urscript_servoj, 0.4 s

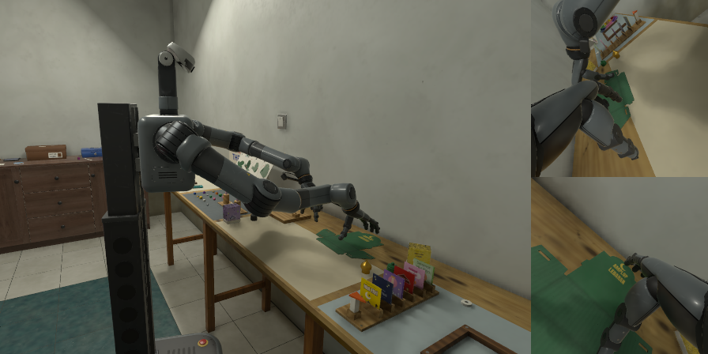R joints 49 28 -48 63 43 -49 19, 737 -130 33, 0 0 -100, 94 34 0, 96, tips 17 -37 106, 32 130 106, 6 131 107, -20 131 104. L joints 65 46 -74 90 89 -44 -19, 608 26 79, 0 1 -100, -33 94 1, 60, tips 17 5 124, 28 -98 125, 6 -44 75, -13 -40 67. Torso joints 668. Base. Camera 110 -1161 518, 24 95 -21, 97 -24 2
servoj([0.8607, 0.4889, -0.8372, 1.0984, 0.7498, -0.8592, 0.3373]) # right
rq_move(0) # right
set_thumb([0.017, -0.037, 0.106]) # right
set_index([0.032, 0.130, 0.106]) # right
set_middle([0.006, 0.131, 0.107]) # right
set_ring([-0.020, 0.131, 0.104]) # right
servoj([1.1403, 0.8032, -1.2904, 1.5776, 1.5575, -0.7602, -0.3341]) # left
rq_move(96) # left
set_thumb([0.017, 0.005, 0.124]) # left
set_index([0.028, -0.098, 0.125]) # left
set_middle([0.006, -0.044, 0.075]) # left
set_ring([-0.013, -0.040, 0.067]) # left
set_torso([0.668])
set_base([0.000, 0.000, 0.0000])

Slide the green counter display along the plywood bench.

servoj([0.8487, 0.4366, -0.8572, 0.9922, 0.7420, -0.7754, 0.3094]) # right
set_thumb([0.017, -0.036, 0.107]) # right
set_index([0.031, 0.129, 0.107]) # right
set_ring([-0.021, 0.131, 0.104]) # right
servoj([1.1404, 0.8037, -1.2906, 1.5784, 1.5570, -0.7601, -0.3334]) # left
set_thumb([0.017, 0.006, 0.124]) # left
set_base([0.000, 0.000, -0.0002])
